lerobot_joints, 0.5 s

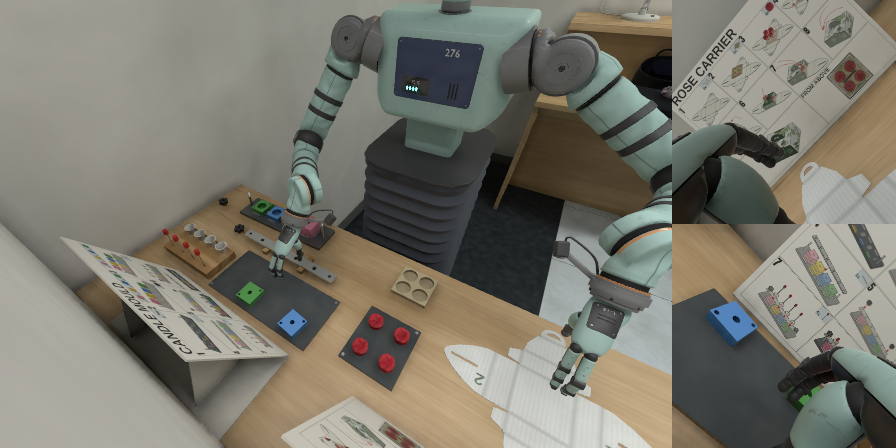R joints 20 23 -32 98 29 -87 71, 473 -158 866, -1 0 -100, 100 -8 -1, 58, tips 13 4 105, 18 75 105, 3 74 105. L joints 9 60 -8 108 68 -75 46, 450 401 982, 0 0 -100, -100 0 0, 81, tips 13 10 103, 18 -89 104, 3 -89 105. Torso joints 360. Base. Camera 813 236 1467, -60 -43 -67, -56 83 -3
{"right_j1.pos": 20.1, "right_j2.pos": 22.5, "right_j3.pos": -32.1, "right_j4.pos": 97.8, "right_j5.pos": 29.3, "right_j6.pos": -87.1, "right_j7.pos": 70.7, "right_grip.pos": 72, "right_thumb_x.pos": 12.8, "right_thumb_y.pos": 4.1, "right_thumb_z.pos": 104.7, "right_index_x.pos": 17.5, "right_index_y.pos": 74.6, "right_index_z.pos": 105.3, "right_middle_x.pos": 3.2, "right_middle_y.pos": 74.3, "right_middle_z.pos": 105.3, "left_j1.pos": 8.6, "left_j2.pos": 60.5, "left_j3.pos": -8.4, "left_j4.pos": 108.1, "left_j5.pos": 68.1, "left_j6.pos": -75.5, "left_j7.pos": 46.2, "left_grip.pos": 100, "left_thumb_x.pos": 12.7, "left_thumb_y.pos": 10.3, "left_thumb_z.pos": 103.3, "left_index_x.pos": 17.8, "left_index_y.pos": -89.0, "left_index_z.pos": 104.3, "left_middle_x.pos": 3.4, "left_middle_y.pos": -89.5, "left_middle_z.pos": 105.3, "t1.pos": 360.0, "forward.pos": 0.0, "left.pos": 0.0, "turn_left.pos": 0.0}

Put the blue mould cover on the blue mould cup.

{"right_j1.pos": 38.8, "right_j2.pos": 9.8, "right_j3.pos": -35.9, "right_j4.pos": 65.7, "right_j5.pos": 22.7, "right_j6.pos": -76.2, "right_j7.pos": 73.3, "right_grip.pos": 72, "right_thumb_x.pos": 12.7, "right_thumb_y.pos": 4.4, "right_thumb_z.pos": 104.7, "right_index_x.pos": 17.5, "right_index_y.pos": 74.9, "right_index_z.pos": 105.3, "right_middle_x.pos": 3.2, "right_middle_y.pos": 73.6, "right_middle_z.pos": 105.4, "left_j1.pos": 8.5, "left_j2.pos": 60.6, "left_j3.pos": -8.3, "left_j4.pos": 108.3, "left_j5.pos": 68.2, "left_j6.pos": -75.5, "left_j7.pos": 46.3, "left_grip.pos": 100, "left_thumb_x.pos": 12.7, "left_thumb_y.pos": 10.2, "left_thumb_z.pos": 103.3, "left_index_x.pos": 17.8, "left_index_y.pos": -89.0, "left_index_z.pos": 104.3, "left_middle_x.pos": 3.4, "left_middle_y.pos": -89.4, "left_middle_z.pos": 105.3, "t1.pos": 359.5, "forward.pos": 0.0, "left.pos": 0.0, "turn_left.pos": 0.0}
